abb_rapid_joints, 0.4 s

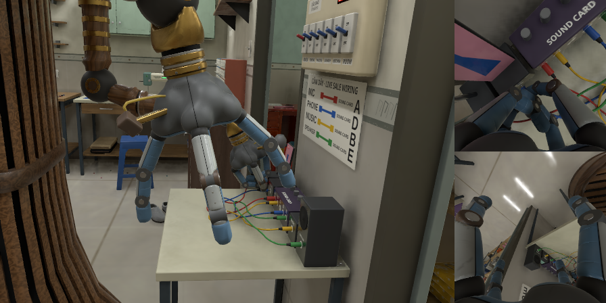R joints 106 76 -127 133 43 -63 -50, 398 -459 1048, 25 0 -97, 1 100 0, 195, tips 0 -110 179, 109 0 179, 0 109 179, -109 0 179. L joints 17 -7 -26 92 0 -58 100, 606 117 825, 46 -12 -88, 1 -99 14, 2, tips 0 -2 165, -27 0 110, -2 -24 166, 15 0 140. Torso joints 613. Base. Camera 356 -945 1248, 11 96 -26, 99 -10 4
T_ROB_R: MoveAbsJ [106.5,76.1,-127.5,132.7,43.4,-62.7,-49.8], vmax, fine, tool0;
T_ROB_R: g_MoveTo 195.4;
T_ROB_R: Set_thumb [0.0,-109.6,178.9];
T_ROB_R: Set_index [109.4,0.0,179.0];
T_ROB_R: Set_middle [0.0,109.4,179.0];
T_ROB_R: Set_ring [-109.4,0.0,179.0];
T_ROB_L: MoveAbsJ [17.4,-6.8,-26.4,92.3,0.0,-57.6,100.4], vmax, fine, tool0;
T_ROB_L: g_MoveTo 2.2;
T_ROB_L: Set_thumb [0.0,-1.9,165.2];
T_ROB_L: Set_index [-26.5,0.0,110.2];
T_ROB_L: Set_middle [-1.6,-23.7,166.2];
T_ROB_L: Set_ring [14.8,-0.3,139.6];
Set_torso [613.0];
Set_base [0.0,0.0,0.0];

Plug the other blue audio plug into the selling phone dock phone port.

T_ROB_L: MoveAbsJ [17.2,-6.3,-26.7,91.9,-0.2,-57.5,101.0], vmax, fine, tool0;
T_ROB_L: g_MoveTo 0.0;
T_ROB_L: Set_thumb [0.0,-16.0,151.1];
T_ROB_L: Set_index [-25.6,0.0,113.5];
T_ROB_L: Set_middle [-0.2,-4.7,153.0];
T_ROB_L: Set_ring [21.5,-0.3,127.8];
Set_base [0.2,0.0,0.0];
